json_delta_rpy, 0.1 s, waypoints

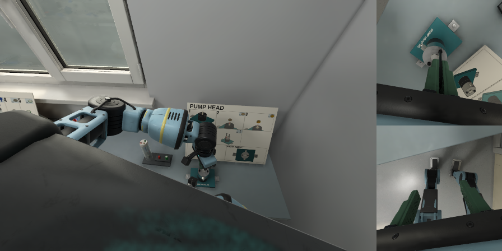R 172 77 128, 1 0 -100, 30 -95 0, 70. L 387 88 126, 2 0 -100, 70 72 1, 4. Base. Head 22 48. Camera 82 29 721, 62 25 -74, 37 -93 0

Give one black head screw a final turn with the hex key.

{"right": {"position": {"x": 0.1, "y": 0.0, "z": 0.1}, "rotation": {"roll": -0.2, "pitch": 0.1, "yaw": 0.1}}, "left": {"position": {"x": -8.0, "y": -1.7, "z": -1.0}, "rotation": {"roll": 0.5, "pitch": 0.3, "yaw": -42.8}, "grip": 0.00}, "base": {"forward": 0.1, "left": -0.2, "turn_left": 0.0}, "head": {"pan": 0.7, "tilt": 0.3}}
